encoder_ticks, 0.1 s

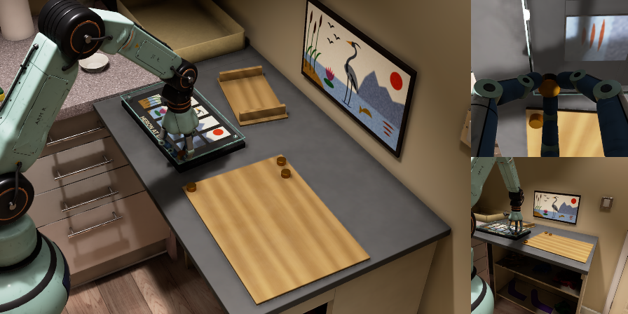R joints -22 25 105 -4 44 45, 435 183 51, -1 0 -100, 93 -36 -1, 19, tips 0 -17 146, 15 8 146, -14 10 146. Torso joints 286. Base. Camera 72 -1130 1171, 28 71 -64, 93 -37 0
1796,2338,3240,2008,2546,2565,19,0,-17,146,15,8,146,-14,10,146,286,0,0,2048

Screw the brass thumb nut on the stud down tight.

1796,2338,3240,2009,2545,2605,4,0,-2,138,-5,0,135,2,-3,135,286,0,0,2048
